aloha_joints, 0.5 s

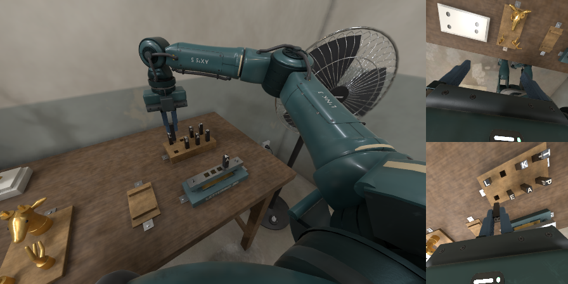R joints 108 28 -96 80 -75 95 -118, 520 -138 940, 0 0 -100, -18 -98 0, 13. L joints -9 125 45 112 -44 103 -135, 309 280 1091, 0 0 -100, 0 -100 0, 110. Torso joints 257. Base. Head -31 38. Camera 103 -44 1197, 68 -41 -62, -51 -86 0
[-0.152, 2.189, 0.790, 1.951, -0.762, 1.793, -2.362, 1.00, 1.880, 0.497, -1.674, 1.396, -1.309, 1.663, -2.060, 0.12, 0.257, 0.000, 0.000, 0.000, -0.540, 0.663]

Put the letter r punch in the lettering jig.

[-0.151, 2.190, 0.791, 1.949, -0.761, 1.794, -2.363, 1.00, 2.029, 0.744, -1.738, 1.738, -1.209, 1.659, -1.094, 0.00, 0.256, 0.000, 0.000, 0.000, -0.540, 0.663]
